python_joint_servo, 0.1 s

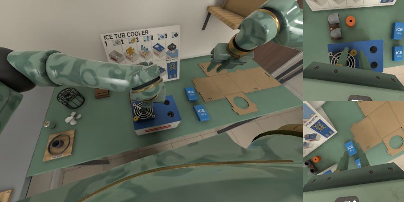R joints 116 85 -100 134 -136 105 38, 405 -381 214, 31 -12 -94, -39 -92 -1, 30. L joints 98 2 -96 116 -147 104 61, 370 -77 149, 33 -13 -94, -37 -93 0, 31. Torso joints 299. Base. Camera 147 -19 519, 50 -15 -85, -28 -96 0
right.servo_j([2.023, 1.491, -1.751, 2.333, -2.372, 1.840, 0.663])
right.gripper.move(0.030)
left.servo_j([1.710, 0.042, -1.670, 2.016, -2.560, 1.815, 1.060])
left.gripper.move(0.031)
torso.move(0.299)
base.move(0.000, 0.000, 0.000)

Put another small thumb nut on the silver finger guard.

left.servo_j([1.711, 0.041, -1.670, 2.017, -2.560, 1.816, 1.061])
